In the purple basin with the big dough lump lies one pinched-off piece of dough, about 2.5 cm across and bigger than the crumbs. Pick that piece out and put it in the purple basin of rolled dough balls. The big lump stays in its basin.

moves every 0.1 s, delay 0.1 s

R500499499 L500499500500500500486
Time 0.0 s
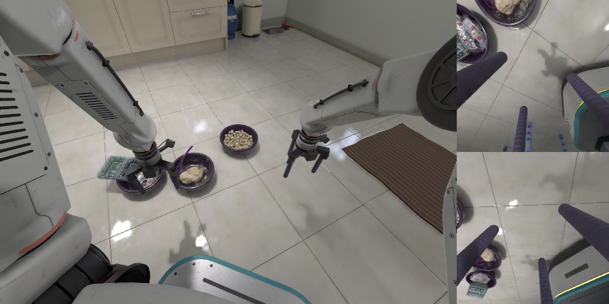C549 R569654363500600500595500468116e569523291 L441648342500600500594500467116e442495301

L503500506500503500500
R500499500 L508502516500509499472
L513505528501514499500
L517507537501517498486
L519509542500518498500
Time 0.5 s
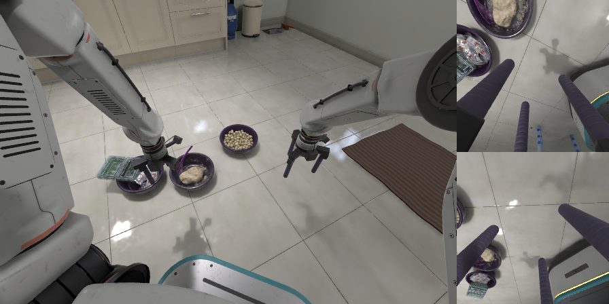C549 R569654364500600500595500468116e569523291 L447651356502600499584498447074e441500308

L519510543501518498486
L519511542501518498500
L519511542501518498487
L519512542502518498500
L519513542502518498486
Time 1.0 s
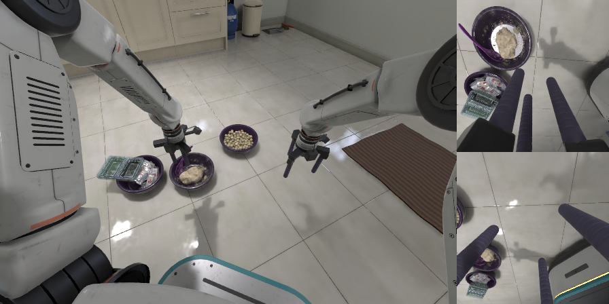C549 R569654363500600500595500468116e569523291 L457658377505600499564496423047e438513323

L519515541501518498500
L518517541501518498489
L517517537501519498500
L514517531502518498500
L510516522502516498500
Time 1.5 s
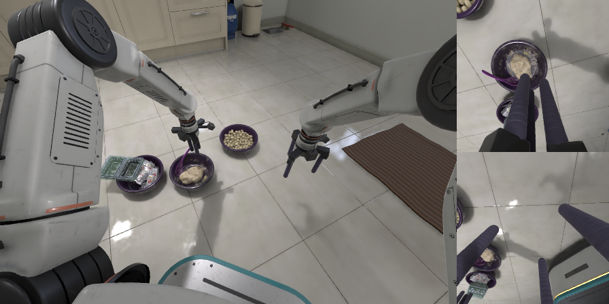C549 R569654363500600500595500468116e569523291 L466667398507600497533495406021e437532336

L506513512501515498500
L503507505501510499500
hold
hold
hold
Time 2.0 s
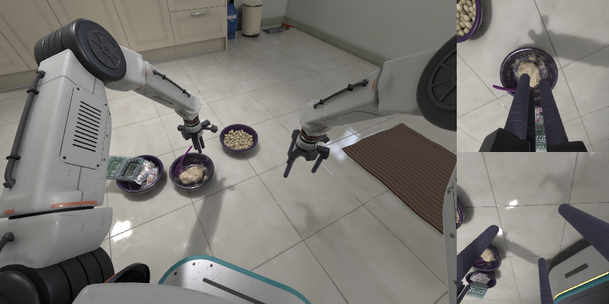C549 R569654363500600500595500468116e569523291 L468672401508600497519495402021e436538338

hold
hold
hold
L501498499
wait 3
R500501499 L500500499
R500506499e501509502 L500504499e500509501
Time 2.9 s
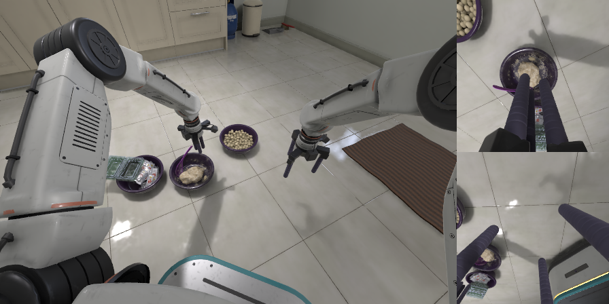C549 R569654363500600500595500468116e569523291 L468672401509600497519495402021e436538338

R500512500e501516501 L500511500e500516501
R500518500e501521501 L500518500e500522501
R500521500e500524502 L500522500e501524502
R500524499e500526503 L500524499e502526503
R501524499e500525503 L500523499e502526502
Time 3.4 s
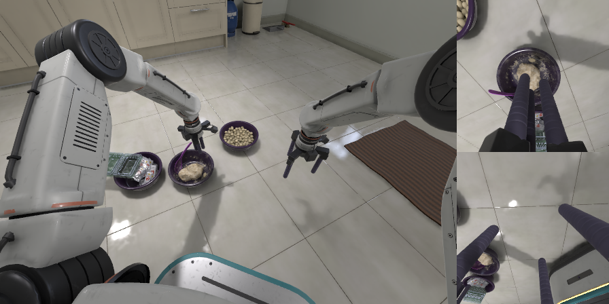C549 R569656363500600500595500468116e569524292 L468673401509600497519495402021e436539339

R501521499e501524502 L500520500e501524501
R500519500e501523501 L500519500e500523501
R500519500e500523501 L500519499e500523501
R500519500e500523501 L500519499e501523501
R500519499e501523501 L500518500e501523501
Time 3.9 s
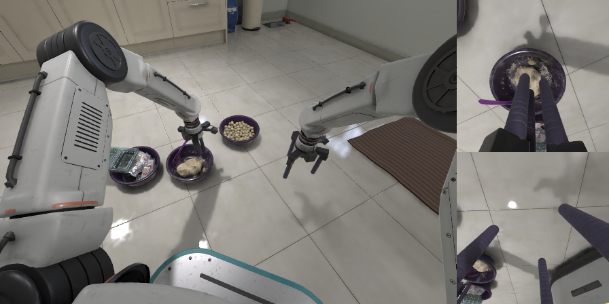C549 R569656363500600500595500468116e569523292 L468673401509600497519495402021e436538339

R500520499e501523501 L501519500e501524501
R500521500e500524502 L500521500e501524501
R500520500e500523502 L500520499e501523501
R500519500e501522501 L500518500e500522501
R500518499e501522501 L500518500e500522501
